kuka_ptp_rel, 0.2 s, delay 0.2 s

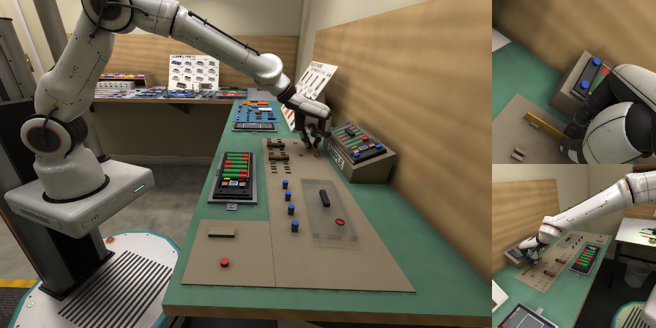R joints -35 30 86 -37 25 33, 700 424 847, 15 5 -99, 93 33 16, 0, tips 22 55 176, 23 77 179, 9 62 105, -14 57 94, -30 56 84. Torso joints 347. Base. Camera 749 -343 1143, -32 83 -46, 93 37 1

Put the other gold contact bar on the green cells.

PTP_REL {A1 0.07, A2 -0.01, A3 -0.06, A4 0.18, A5 0.03, A6 -0.24}
SET_thumb({thumb_x 0.0, thumb_y 4.5, thumb_z -0.8})
SET_index({index_x 0.7, index_y -4.8, index_z -1.5})
SET_middle({middle_x 0.0, middle_y -1.3, middle_z -4.6})
SET_ring({ring_x 0.1, ring_y -0.3, ring_z -3.5})
SET_little({little_x -0.1, little_y 0.2, little_z -3.6})
